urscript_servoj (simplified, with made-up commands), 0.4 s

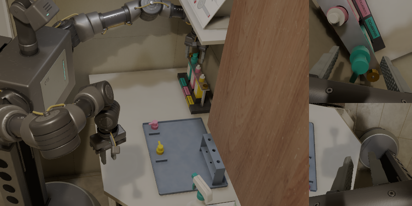R joints 127 32 -109 132 -70 24 52, 401 -204 275, 0 0 -100, -68 -73 0, 28. L joints 106 40 -140 39 -73 38 -17, 589 605 178, 0 0 -100, -96 29 0, 73. Torso joints 774. Base. Camera 686 -1036 1327, -13 73 -67, 97 22 6
right: servoj([2.2204, 0.5521, -1.9057, 2.3061, -1.2170, 0.4205, 0.9132])
right: rq_move(191)
left: servoj([1.8507, 0.6969, -2.4443, 0.6757, -1.2781, 0.6656, -0.3051])
left: rq_move(86)
set_torso([0.774])
set_base([0.000, 0.000, 0.0000])

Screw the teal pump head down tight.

right: servoj([2.2183, 0.5519, -1.9064, 2.3080, -1.2161, 0.4171, 0.9148])
left: servoj([1.8167, 0.6913, -2.3410, 0.5968, -1.3700, 0.6059, 0.4821])
set_torso([0.775])
set_base([0.000, 0.000, -0.0003])
